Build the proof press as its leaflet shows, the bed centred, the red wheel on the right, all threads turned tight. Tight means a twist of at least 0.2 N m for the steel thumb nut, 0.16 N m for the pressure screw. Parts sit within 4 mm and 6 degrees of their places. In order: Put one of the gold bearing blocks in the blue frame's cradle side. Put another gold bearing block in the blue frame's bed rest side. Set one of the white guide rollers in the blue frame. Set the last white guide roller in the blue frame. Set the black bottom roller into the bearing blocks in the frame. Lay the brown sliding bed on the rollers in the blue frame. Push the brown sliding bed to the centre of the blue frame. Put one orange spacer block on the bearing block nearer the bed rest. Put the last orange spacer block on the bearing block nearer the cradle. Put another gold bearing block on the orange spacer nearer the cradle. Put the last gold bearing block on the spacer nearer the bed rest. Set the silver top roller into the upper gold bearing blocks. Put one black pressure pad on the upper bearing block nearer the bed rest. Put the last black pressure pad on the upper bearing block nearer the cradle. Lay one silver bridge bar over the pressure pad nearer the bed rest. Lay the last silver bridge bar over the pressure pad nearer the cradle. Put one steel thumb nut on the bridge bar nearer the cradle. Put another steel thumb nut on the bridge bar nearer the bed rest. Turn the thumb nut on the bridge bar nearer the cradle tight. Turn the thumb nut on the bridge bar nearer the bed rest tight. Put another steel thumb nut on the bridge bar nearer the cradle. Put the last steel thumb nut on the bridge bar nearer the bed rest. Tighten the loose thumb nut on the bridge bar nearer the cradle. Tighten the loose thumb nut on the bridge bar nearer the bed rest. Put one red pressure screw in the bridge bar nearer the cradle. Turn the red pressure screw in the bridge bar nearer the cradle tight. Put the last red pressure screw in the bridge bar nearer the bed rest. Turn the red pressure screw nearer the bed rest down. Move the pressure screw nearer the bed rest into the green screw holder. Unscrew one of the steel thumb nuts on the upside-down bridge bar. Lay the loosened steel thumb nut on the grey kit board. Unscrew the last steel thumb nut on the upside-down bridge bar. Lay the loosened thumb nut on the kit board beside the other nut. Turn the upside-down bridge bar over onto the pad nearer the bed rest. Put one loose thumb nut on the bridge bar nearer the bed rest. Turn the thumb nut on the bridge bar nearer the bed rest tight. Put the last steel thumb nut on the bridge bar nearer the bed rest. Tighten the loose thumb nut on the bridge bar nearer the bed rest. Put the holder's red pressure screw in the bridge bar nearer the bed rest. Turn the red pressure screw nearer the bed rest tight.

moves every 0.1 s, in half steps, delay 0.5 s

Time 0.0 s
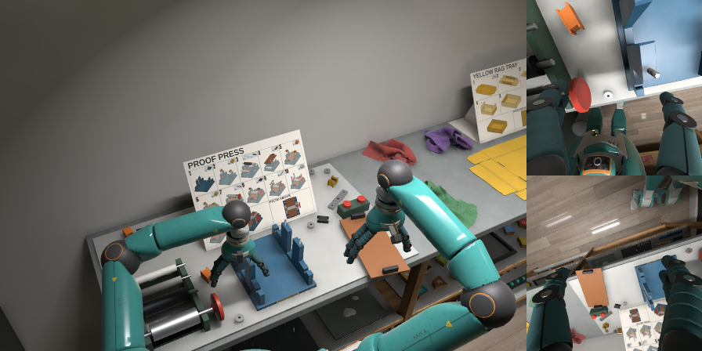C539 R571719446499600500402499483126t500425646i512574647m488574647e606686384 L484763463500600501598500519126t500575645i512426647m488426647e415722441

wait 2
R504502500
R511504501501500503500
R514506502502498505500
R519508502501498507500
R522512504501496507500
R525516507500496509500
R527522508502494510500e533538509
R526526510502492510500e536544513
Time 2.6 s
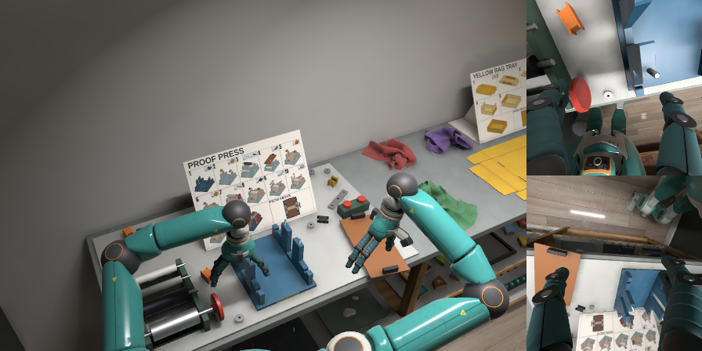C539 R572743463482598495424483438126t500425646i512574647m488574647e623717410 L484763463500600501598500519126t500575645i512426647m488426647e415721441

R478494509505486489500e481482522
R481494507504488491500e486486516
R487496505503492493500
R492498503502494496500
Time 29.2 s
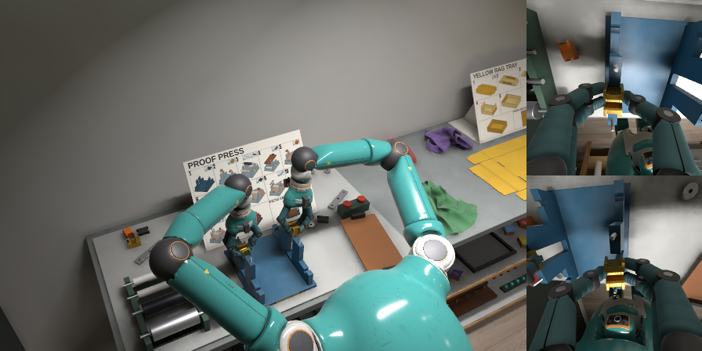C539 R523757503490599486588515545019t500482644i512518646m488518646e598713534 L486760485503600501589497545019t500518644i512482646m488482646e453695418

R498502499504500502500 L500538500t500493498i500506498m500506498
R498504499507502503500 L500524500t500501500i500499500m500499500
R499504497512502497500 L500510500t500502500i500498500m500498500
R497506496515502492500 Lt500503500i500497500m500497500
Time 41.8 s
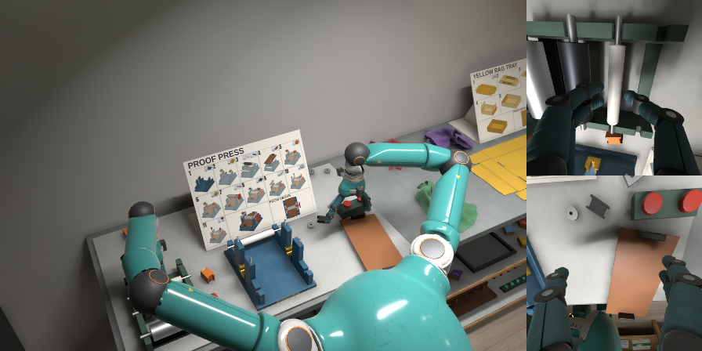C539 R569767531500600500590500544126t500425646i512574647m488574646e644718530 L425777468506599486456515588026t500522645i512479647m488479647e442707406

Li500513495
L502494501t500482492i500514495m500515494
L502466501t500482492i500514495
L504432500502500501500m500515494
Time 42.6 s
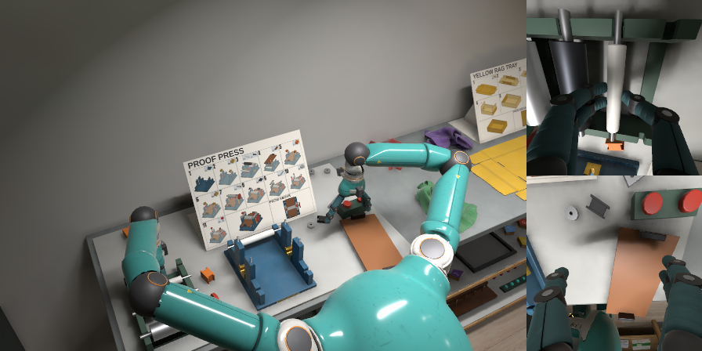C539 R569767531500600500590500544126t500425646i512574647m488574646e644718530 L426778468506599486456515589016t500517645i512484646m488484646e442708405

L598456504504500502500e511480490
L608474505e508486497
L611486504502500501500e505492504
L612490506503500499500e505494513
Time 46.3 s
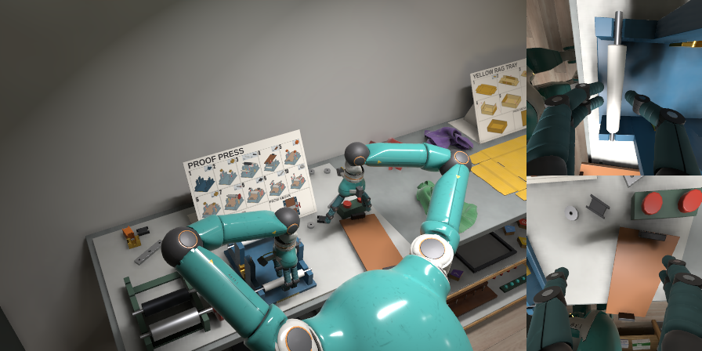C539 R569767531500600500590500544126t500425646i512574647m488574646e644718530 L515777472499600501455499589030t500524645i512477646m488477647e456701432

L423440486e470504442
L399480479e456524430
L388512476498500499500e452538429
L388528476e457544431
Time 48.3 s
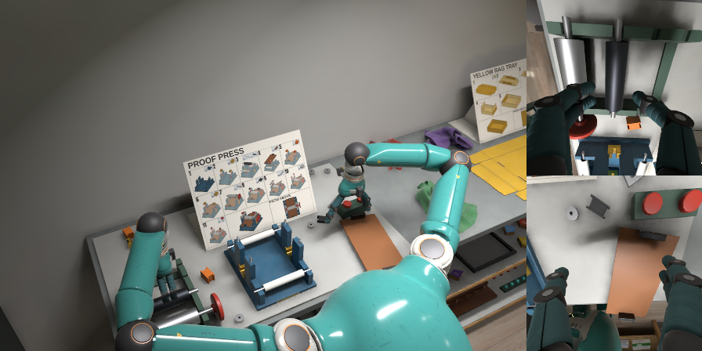C539 R569767531500600500590500544126t500425646i512574647m488574646e644718530 L433767454500600500455500589052t500535645i512466646m488466647e439716381

L501556498t500496500i500504500m500504500
L501560498t500488500i500512500m500512500
L500548500m500512500
L500528500t500497500i500503500m500503500
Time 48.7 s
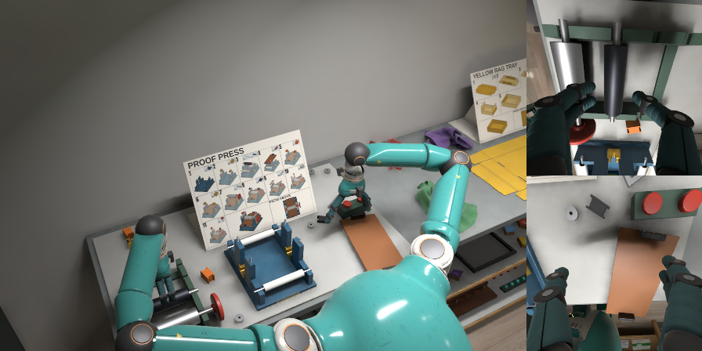C539 R569767531500600500590500544126t500425646i512574647m488574646e644718530 L432767454500600500455500589052t500535645i512466646m488466647e439716381

Lt500489496i500508497m500508497
Lt500477491i500517494m500517494
Lt500471487i500522492m500522492
Lt500472488i500521493
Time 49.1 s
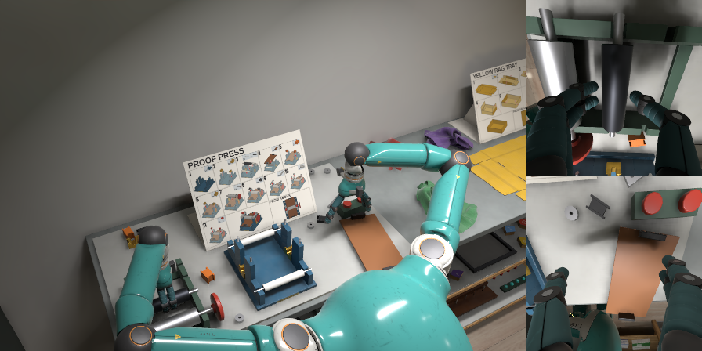C539 R569767531500600500590500544126t500425646i512574647m488574646e644718530 L432778454500600500455500589039t500528645i512472647m488472647e439718380

Li500522493m500522493
hold
hold
hold
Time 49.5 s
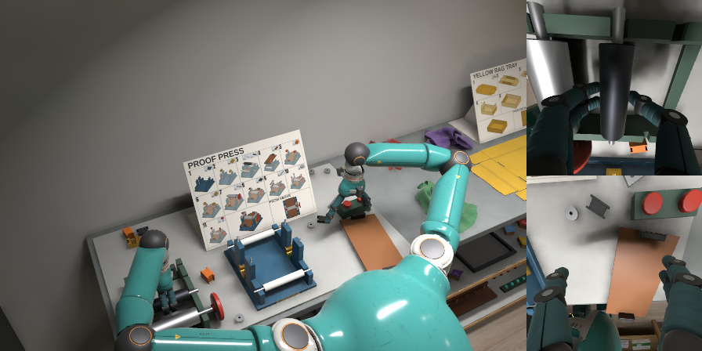C539 R569767531500600500590500544126t500425646i512574647m488574646e644718530 L432780454500600500455500589034t500526645i512475646m488475646e439719380

hold
L502496501
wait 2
L503458504500490500500e505482504
L509420509500478500500
L533402529500460500500
L557408547500442500500
L577432567500438500500
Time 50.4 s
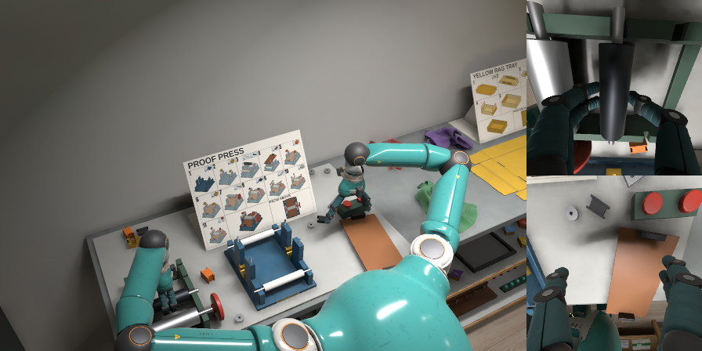C539 R569767531500600500590500544126t500425646i512574647m488574646e644718530 L432780454500600500455500589033t500525644i512475646m488475646e439719380

L583464572500444500500
L569484559500458500500
L547490540500474500500e510482545
L525494518500486500500e508486521
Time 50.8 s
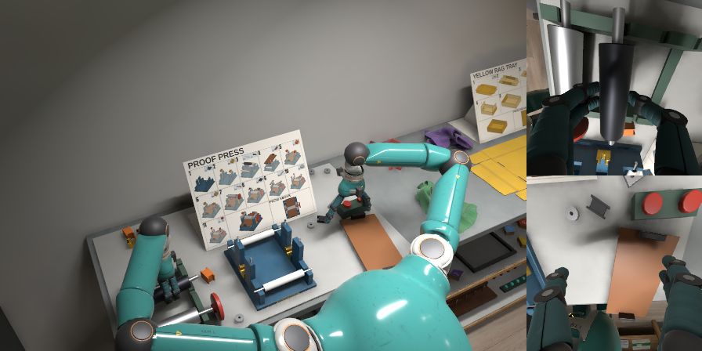C539 R569767531500600500590500544126t500425646i512574647m488574646e644718530 L435768457500600500440500580033t500525644i512475646m488475646e439715383

hold
hold
hold
hold
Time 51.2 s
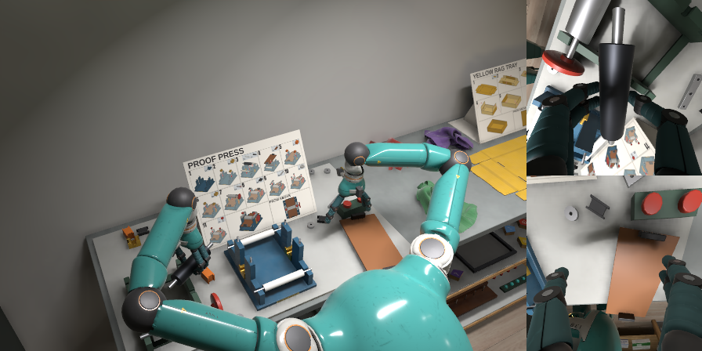C539 R569767531500600500590500544126t500425646i512574647m488574646e644718530 L451759471500600500413500550033t500525644i512475646m488475646e441709398

hold
B500501498
B499504494
B498509487
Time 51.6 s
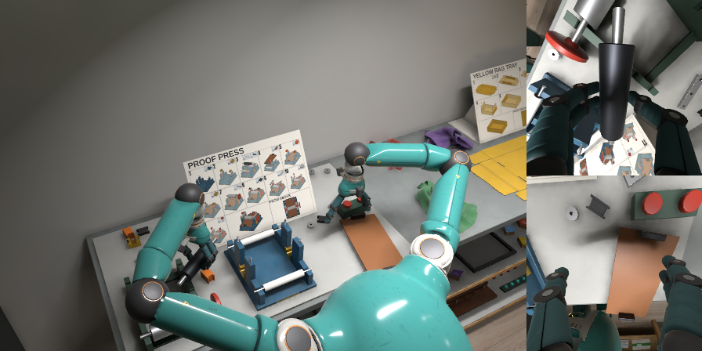C539 R569767531500600500590500544126t500425646i512574647m488574646e644718530 L454758473500600499410500545033t500525644i512475646m488475646e442708401

B498514480
B497519474
B497523468
B496526463
B496529458
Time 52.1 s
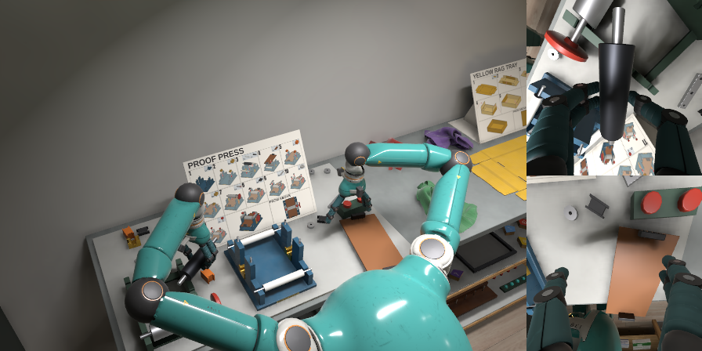C539 R570767531500600500590500543126t500425646i512574647m488574646e644718529 L455759474500600499411500545033t500525644i512475646m488475646e441708401

B496532454
B496534451
B495535449
B495536448
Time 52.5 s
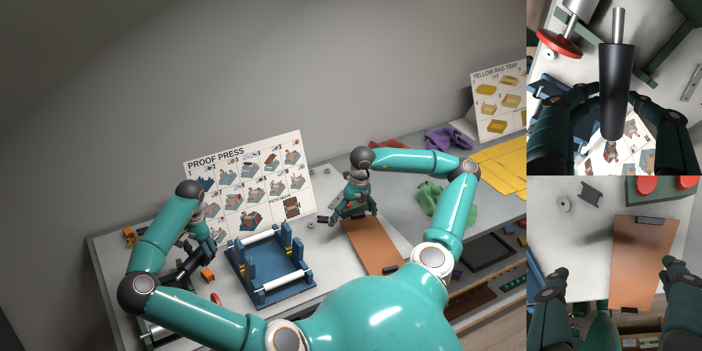C539 R573767525500600500593500536126t500425646i512574647m488574646e647718518 L454759478500600499415500552033t500525644i512475646m488475646e435708406

B495537447
B496537447
B496536449
B495534451
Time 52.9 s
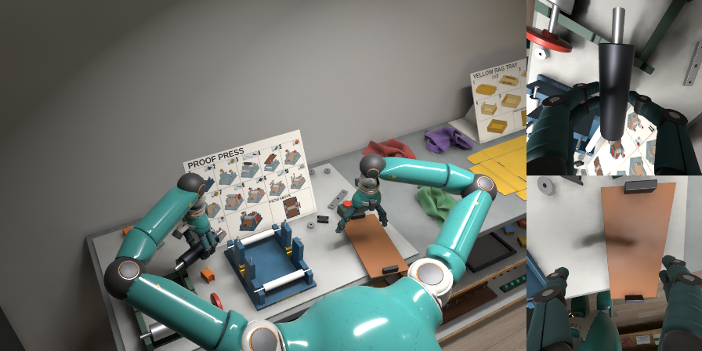C539 R579767515500600500597500523126t500425646i512574647m488574646e651718498 L454759485500600499423500564033t500525644i512475646m488475646e426708417

B495531454
B496529458
B497526463
B497522468
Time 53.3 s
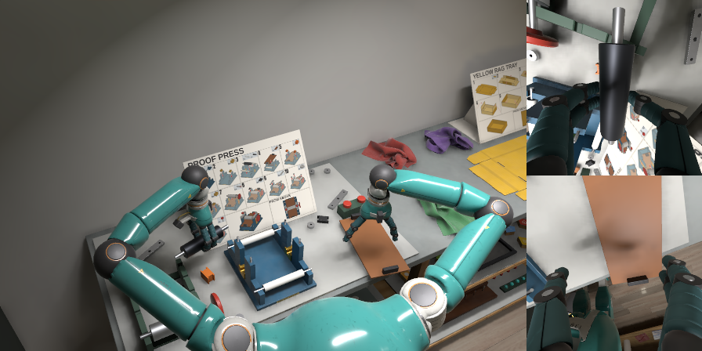C539 R584767503500600500600500507126t500425646i512574647m488574646e652718474 L456758493500600500434500575033t500525644i512475646m488475646e416708431

B497518474
Lt500473489i500523492m500523492 B498514480
B499510486
B499505493
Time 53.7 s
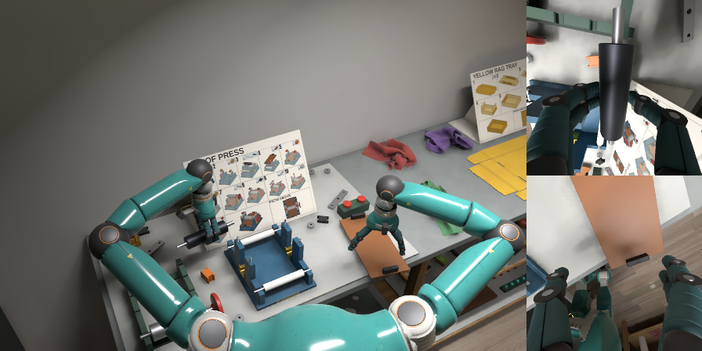C539 R586767491500600500600500493126t500425646i512574647m488574646e650718453 L458758500500600500446500584033t500525644i512475646m488475646e410708444

hold
hold
R506502529500490500500 L513460495
R508506563500478500500 L526428492
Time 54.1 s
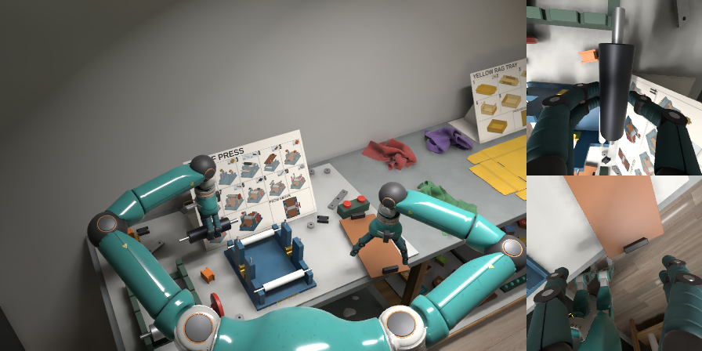C539 R587767484500600500599500484126t500425646i512574647m488574646e647718440 L460758504500600500453500588033t500525644i512475646m488475646e407708453

R510508587500468500500 L557422487
R513510599501462498500 L585434478
R514510606501462498500 L605448474e562462527
R513512599501464498500 L611466471e569464528
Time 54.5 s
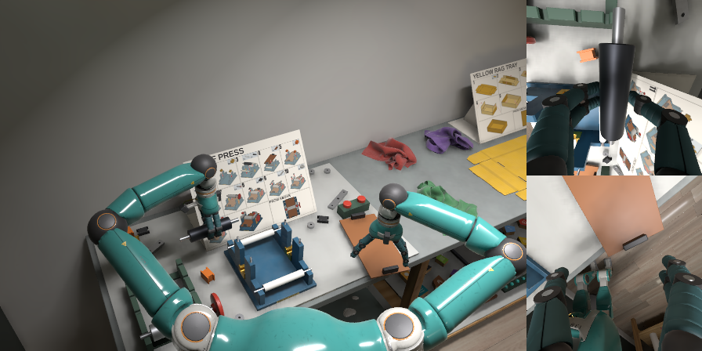C539 R587767484500600500599500483126t500425646i512574647m488574646e647718439 L460759505500600500454500589033t500525644i512475646m488475646e407708453

R509522570501474498500 L612484469e571470527
R505528540503486499500 L608504469e571478527
R503520517503494499500 L589540476e555496528
L564574482e536514528
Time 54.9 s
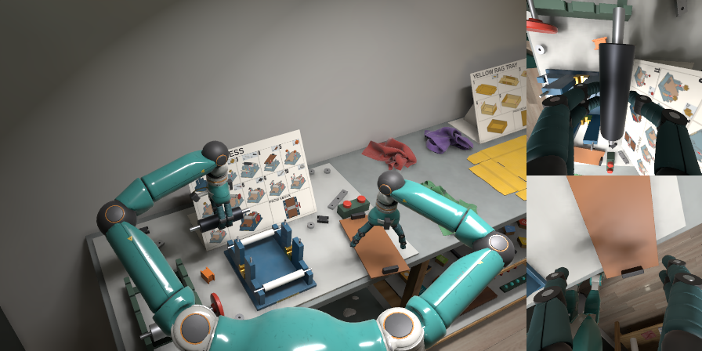C539 R589769501500600500600500505126t500425646i512574647m488574646e641721449 L472744502500600500454500589033t500526644i512475646m488475646e415702457

L531598490501500498500e512530526
L508604497e498538523
L498584499e494532517
L498556499e497524512
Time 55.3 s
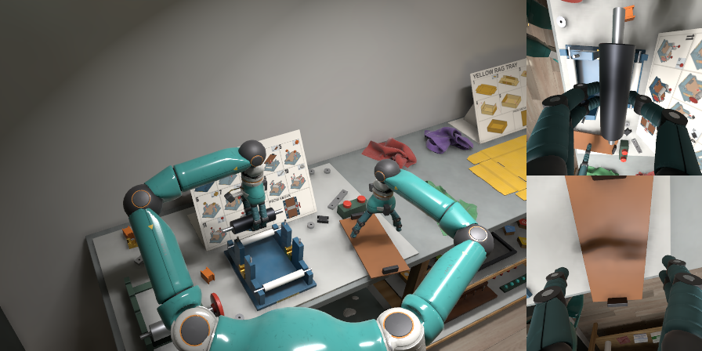C539 R591774517501600500597499525126t500425646i512574647m488574646e635725458 L496742495499600500454500589033t500526644i512475646m488475646e431695464

L498526499e498510504
hold
hold
hold
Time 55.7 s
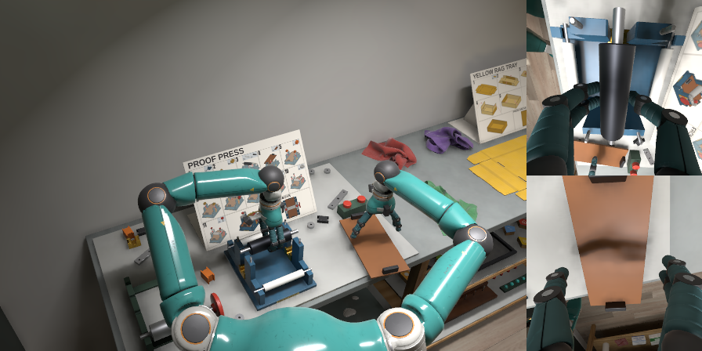C539 R591775518501600500597499526126t500425646i512574647m488574646e634725458 L505762493500600500454500589033t500526644i512475646m488475646e435701470

hold
Rt500496497i500504498m500505498
Rt500487492i500514493m500514493
Rt500478484i500523486m500523486
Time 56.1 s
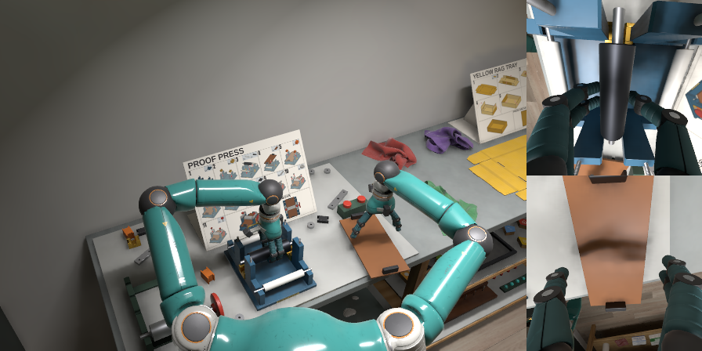C539 R591775518501600500597499526126t500425646i512574647m488574646e634725458 L505771493500600500454500589033t500526644i512475646m488475646e435704471

Rt500478483i500523484m500523484
Rt500485487i500516488m500517488
Rm500509493
Rt500497497
hold
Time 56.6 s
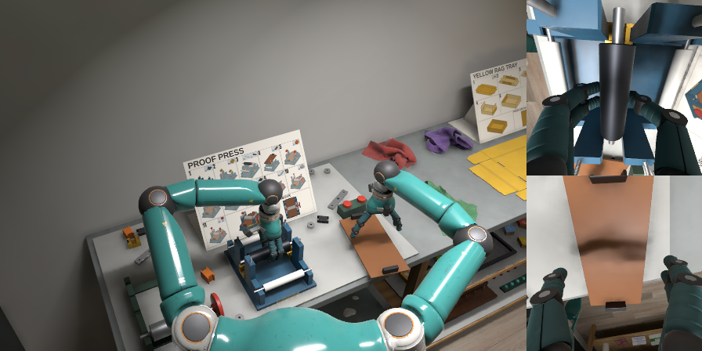C539 R591775518501600500597499526126t500420643i512579645m488579645e634725458 L505771493500600500454500589033t500526644i512475646m488475646e435704471

R500502500t500504504i500496503m500495503
R498518499t500512510i500487508m500487508 L499500502
R499536497499500502500t500512510m500487508e503504499 L498508504500502500500
R499544497t500511509i500489507m500488508e505510498 L496518503
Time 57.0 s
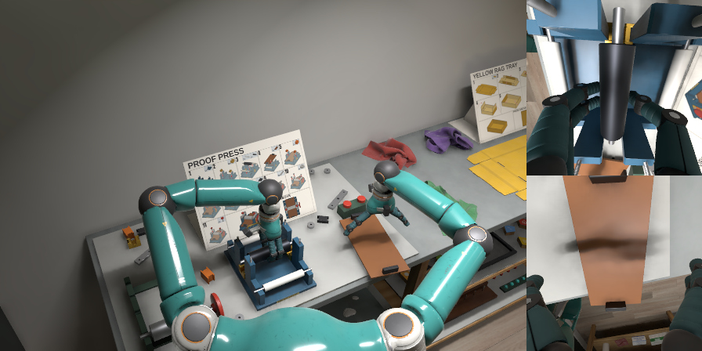C539 R591775518501600500597499526126t500399627i512601630m488602629e634725458 L505771493500600500454500589033t500526644i512475646m488475646e435704471

R501544498t500507505i500491506m500494504e504516502 L500522500
R500546500t500511508i500487509m500488508 L501524498
R500540500t500512508i500487508m500488508 L501526498t500479493i500518494m500517494
R501526498t500511507i500486506m500488507 L500522500t500493498i500506498m500506498
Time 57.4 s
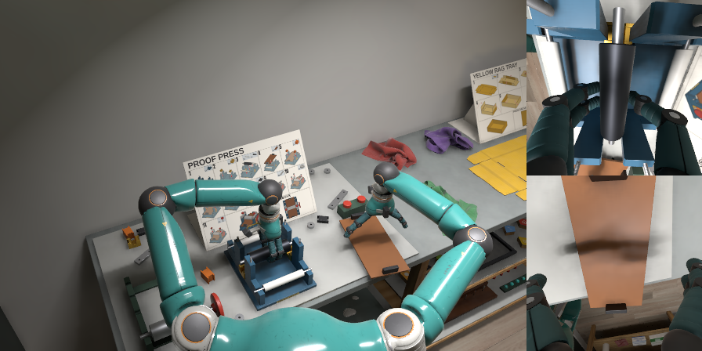C539 R591778518501600500597499526126t500405632i512594634m488594634e635726458 L505771494500600500454500589033t500526644i512475646m488475646e434704471

Rt500511503i500492502m500488503 L500514500t500501500i500499500m500499500
Ri500495501m500493501 L500504500t500502500i500498500m500498500
Rt500495497i500499500m500496500 Lt500502500i500497500m500497500
Rt500505503i500489504m500492504 Lt500503500i500496500m500496500
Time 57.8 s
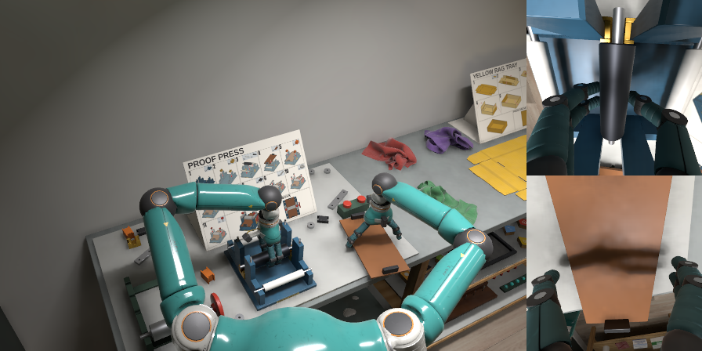C539 R591788518500600500597500526126t500417641i512582643m488583641e635729458 L505778494500600500455500589033t500526644i512475646m488475646e434706472

Rt500520506i500479505m500482506 Lt500506500i500494500m500494500
Rt500530507i500475505m500476506 Lt500505500
Rt500526506i500479504m500479504 Lt500503500i500497500
Rt500528507i500477503m500477503
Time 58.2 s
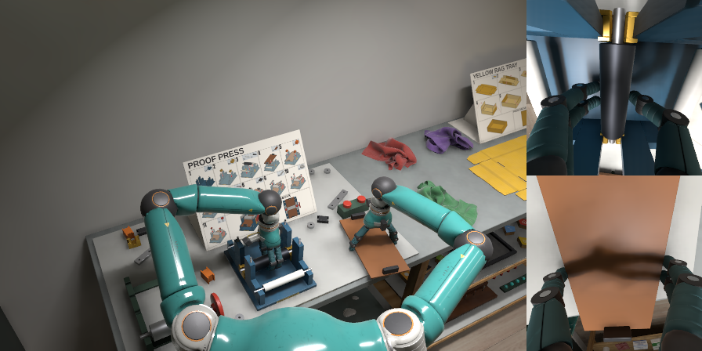C539 R591790518500600500597500526126t500426645i512573646m488572646e636730458 L505781494500600500455500589038t500529645i512473646m488473647e435708473

Rt500526506i500478503m500478503
Rt500525506i500479503m500480503 L498502499
Rt500524506i500481503m500482503
Rt500522506i500483503m500484503
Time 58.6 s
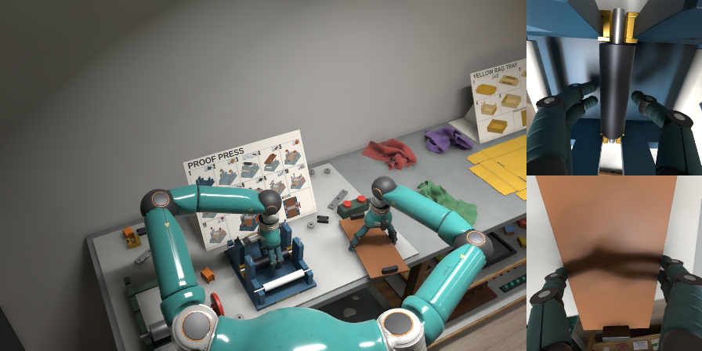C539 R591790518500600500597500526126t500426645i512569647m488569648e636730458 L505781494500600500455500589049t500534645i512467646m488468647e435708473

Rt500521506i500484503m500485503
Rt500519506i500485503m500486503
Ri500486503m500487503
R500490500t500518506 L500480500
R500472500m500488503 L500446500
R493448497m500487503 L500414500
R481426489501498498500t500519506i500485503m500486503 L500392500
R460418477501496498500t500520506i500484503 L495384502500508500500t500496500i500505500m500505500e503456475
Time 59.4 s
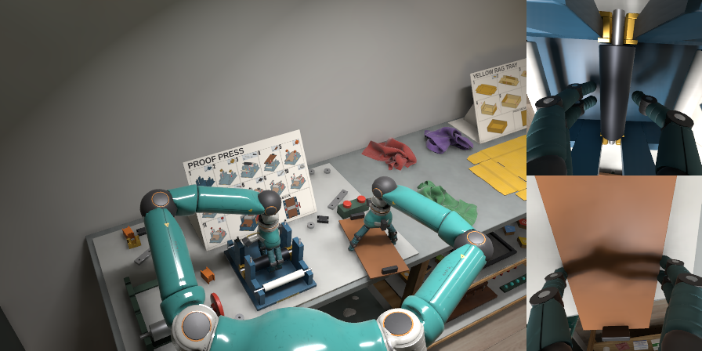C539 R591790518500600500597500526126t500425645i512568647m488568647e636730458 L504781494500600500455500589050t500534645i512467646m488467647e434708473

R436420463500494500500 L482386505500524500500e499460475
R418428454498494499500t500521505m500485503 L456406513500538500500t500496500
R409434450498494499500i500483503 L422440525499546502500t500494499i500504499m500505499
R406442447500494500500e459466521 L397478531499546502500t500499500i500501500m500501500
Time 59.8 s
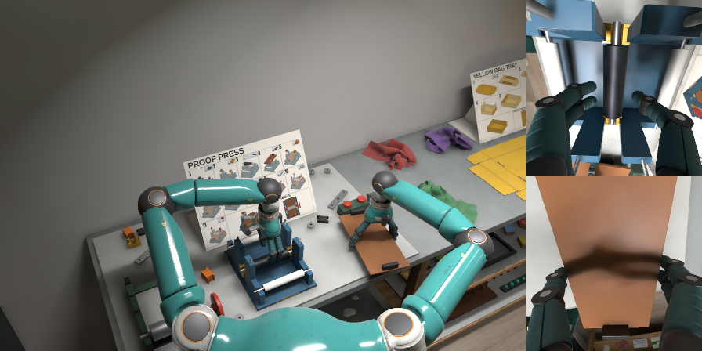C539 R590782517500600500597500526126t500425645i512568647m488568647e635728458 L504767494500600500455500589050t500534645i512467646m488467647e434704471

R408444447500494500500t500519505e456462519 L389508534500540500500t500495499i500504499m500504499
R408444447498494499500t500518505i500484503m500486503e447466524 L389526534502536501500t500501501i500499501m500499501
R408444447499494502500t500517505i500485503m500487503e441464523 L392532533502534501500
R408444447499496502500i500486503m500488502e436460518 L392532533500534500500
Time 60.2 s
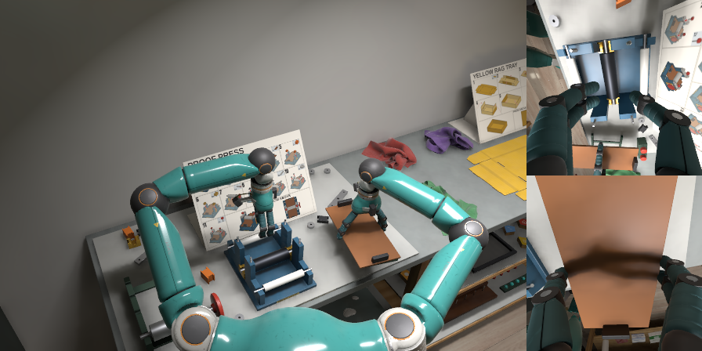C539 R575765509501600500595499530126t500425646i512568647m488568647e631721460 L497744496500600500475500597041t500530645i512472646m488471647e432697466

R406444447499494502500t500516505i500487503e430444509 L389532534500534500500i500499500m500499500
R405444448498494499500m500489503e424438502 L389532534502534501500
R406446447500494500500t500515505m500489503e420448502 L390530532502534501500
R408470447500494500500t500514505e422468505 L392532533499534502500
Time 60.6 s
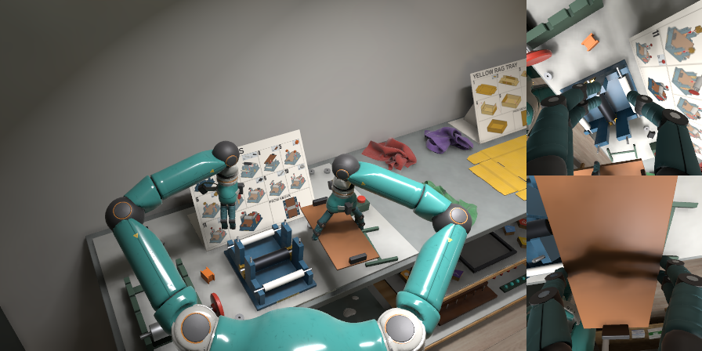C539 R554753497501600500594499534126t500425645i512568647m488568647e620713465 L473747503500600501505499600037t500527645i512473646m488473646e417703460

R409506450499492502500i500488503e427486510 L391532535499534502500
R428548461497492501500t500516505i500487503e446508516 L391532535502534501500
R459588479497492501500e475532524 L392532533502534501500
R484612492t500518505i500486503m500488503e496548527 L392532533502534501500
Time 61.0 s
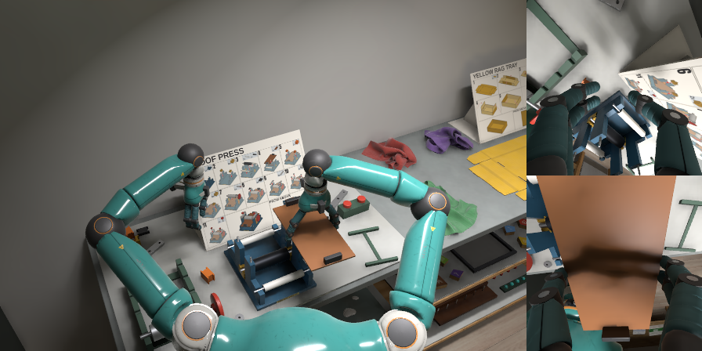C539 R533741485501600500593499538126t500425645i512568647m488568647e605702467 L448754510500600501530499595039t500529645i512472647m488472647e405710453

R498618499500498500500i500485503e505554527 L391532535502534501500
R500602500e504554524 L392532533499534502500
R500574500t500517505e504548520 L392530533501534503500
R500544500 L408534527502528501500
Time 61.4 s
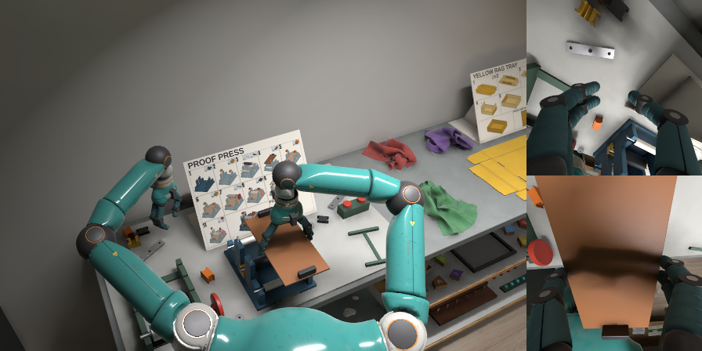C539 R515746475501600499590499543126t500424645i512568647m488568647e589698469 L424761518500600500553500585039t500529645i512472647m488472647e400715449

R500516500 L440538518502520501500
L471534510
Rt500516505i500486503
R500496500499500502500 L499502502500502500500
